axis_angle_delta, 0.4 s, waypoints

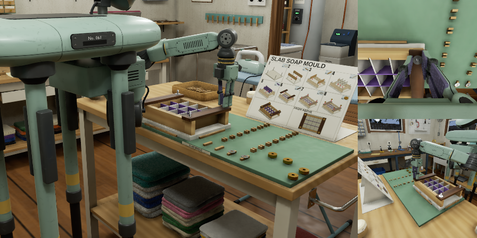R 665 -74 963, 0 0 -100, -10 -100 0, 21. Base. Camera -531 -917 1354, 71 64 -31, 67 -74 1

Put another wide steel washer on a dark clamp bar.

position: 0.0 0.0 -0.6; gripper: 3.4
base: 0.0 0.0 0.0
